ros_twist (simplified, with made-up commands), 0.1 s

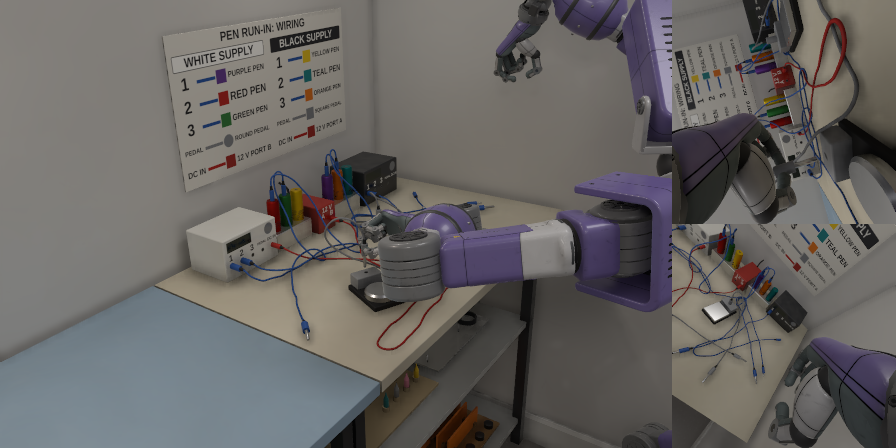R 598 -147 1158, -22 -27 -94, 90 30 -30, 13, tips 17 27 106, 18 67 107, 6 43 74, -10 40 66. L 558 350 894, 33 88 -35, -94 31 -10, 2, tips 18 -34 106, 18 -57 108, 6 -45 62, -11 -43 55. Base. Camera -411 999 1456, 78 -48 -40, -54 -84 -5

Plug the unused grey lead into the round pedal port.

right_twist: {linear: {x: 0.000, y: 0.000, z: 0.000}, angular: {x: 0.00, y: 0.00, z: 0.00}}
right_gripper: {position: 0.013}
right_thumb: {thumb_x: 0.000, thumb_y: 0.000, thumb_z: 0.000}
right_index: {index_x: 0.000, index_y: 0.000, index_z: 0.000}
right_middle: {middle_x: 0.000, middle_y: 0.000, middle_z: 0.000}
right_ring: {ring_x: 0.000, ring_y: 0.000, ring_z: 0.000}
left_twist: {linear: {x: 0.000, y: 0.001, z: -0.006}, angular: {x: 0.03, y: 0.04, z: 0.00}}
left_gripper: {position: 0.000}
left_thumb: {thumb_x: 0.000, thumb_y: 0.000, thumb_z: 0.000}
left_index: {index_x: 0.000, index_y: 0.000, index_z: 0.000}
left_middle: {middle_x: 0.000, middle_y: 0.000, middle_z: 0.000}
left_ring: {ring_x: 0.000, ring_y: 0.000, ring_z: 0.000}
cmd_vel: {linear: {x: 0.000, y: 0.000}, angular: {z: 0.00}}
